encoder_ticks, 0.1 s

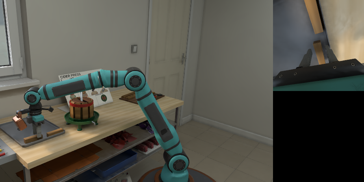R joints -55 24 81 0 75 -37, 535 682 39, 0 0 -100, -100 -3 0, 45. Base. Camera -733 1117 671, 70 -66 -28, -68 -74 4
1420,2324,2965,2048,2900,1631,45,0,0,2048

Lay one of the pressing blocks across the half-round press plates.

1421,2326,2976,2048,2887,1631,45,0,0,2048
